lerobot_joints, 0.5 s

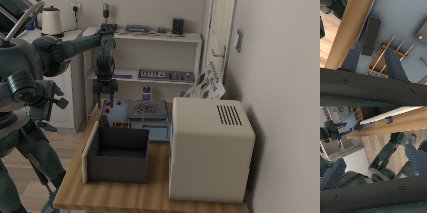R joints 92 60 -67 101 -46 87 -149, 409 -171 1079, -14 70 -70, 27 -65 -71, 110. L joints 115 76 -117 140 92 -84 13, 296 273 883, 1 0 -100, 75 66 1, 44. Torso joints 314. Base. Camera 1090 -911 1587, -36 82 -44, 90 43 5
{"right_j1.pos": 91.7, "right_j2.pos": 59.5, "right_j3.pos": -67.0, "right_j4.pos": 100.6, "right_j5.pos": -46.4, "right_j6.pos": 86.8, "right_j7.pos": -149.4, "right_grip.pos": 100, "left_j1.pos": 115.4, "left_j2.pos": 76.2, "left_j3.pos": -116.7, "left_j4.pos": 139.6, "left_j5.pos": 91.9, "left_j6.pos": -84.4, "left_j7.pos": 13.0, "left_grip.pos": 40, "t1.pos": 313.6, "forward.pos": 0.0, "left.pos": 0.0, "turn_left.pos": 0.0}

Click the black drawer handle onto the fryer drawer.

{"right_j1.pos": 91.7, "right_j2.pos": 59.5, "right_j3.pos": -67.0, "right_j4.pos": 100.6, "right_j5.pos": -46.5, "right_j6.pos": 86.9, "right_j7.pos": -149.2, "right_grip.pos": 100, "left_j1.pos": 113.3, "left_j2.pos": 76.4, "left_j3.pos": -117.8, "left_j4.pos": 140.3, "left_j5.pos": 89.1, "left_j6.pos": -82.6, "left_j7.pos": 13.6, "left_grip.pos": 40, "t1.pos": 313.5, "forward.pos": -0.3, "left.pos": 0.1, "turn_left.pos": 0.0}
